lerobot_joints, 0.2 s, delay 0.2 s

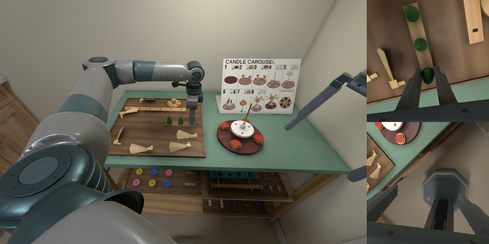R joints 99 28 -65 115 -65 98 -76, 454 -44 310, -10 25 -96, -20 -95 -22, 128. L joints 86 60 -91 103 -93 86 -15, 584 387 46, 0 0 -100, 85 53 0, 26. Torso joints 654. Base. Head 40 43. Camera 119 55 565, 56 47 -68, 64 -77 0
{"right_j1.pos": 98.7, "right_j2.pos": 28.4, "right_j3.pos": -65.2, "right_j4.pos": 114.7, "right_j5.pos": -64.5, "right_j6.pos": 97.8, "right_j7.pos": -75.9, "right_grip.pos": 100, "left_j1.pos": 86.1, "left_j2.pos": 59.8, "left_j3.pos": -91.1, "left_j4.pos": 103.0, "left_j5.pos": -92.9, "left_j6.pos": 85.9, "left_j7.pos": -14.6, "left_grip.pos": 21, "t1.pos": 654.3, "forward.pos": 0.0, "left.pos": 0.0, "turn_left.pos": 0.0, "pan.pos": 40.0, "tilt.pos": 42.9}

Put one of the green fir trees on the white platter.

{"right_j1.pos": 98.8, "right_j2.pos": 28.4, "right_j3.pos": -65.1, "right_j4.pos": 114.5, "right_j5.pos": -64.4, "right_j6.pos": 97.9, "right_j7.pos": -75.9, "right_grip.pos": 100, "left_j1.pos": 91.1, "left_j2.pos": 50.1, "left_j3.pos": -89.5, "left_j4.pos": 99.3, "left_j5.pos": -89.1, "left_j6.pos": 91.2, "left_j7.pos": -20.7, "left_grip.pos": 0, "t1.pos": 653.2, "forward.pos": 0.0, "left.pos": 0.0, "turn_left.pos": 0.0, "pan.pos": 40.0, "tilt.pos": 42.9}
